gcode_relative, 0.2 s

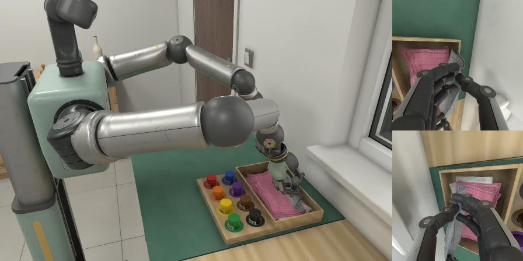R 667 -221 103, 43 1 -90, -90 0 -43, 0, tips 0 -5 143, 23 0 143, 0 12 148, -23 2 143. L 694 -44 133, 44 0 -90, 90 -1 44, 0, tips 0 4 142, 23 -7 144, 0 -13 147, -23 -3 144. Base. Camera 175 -890 721, 23 86 -46, 96 -27 -2

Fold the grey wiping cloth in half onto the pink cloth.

T1 G91 G1 X2.8 Y-0.6 Z0.8 A0.0 B-0.6 C0.0 S0.0
T2 G91 G1 X4.5 Y-0.9 Z2.2 A-0.5 B-0.2 C0.0 S0.0
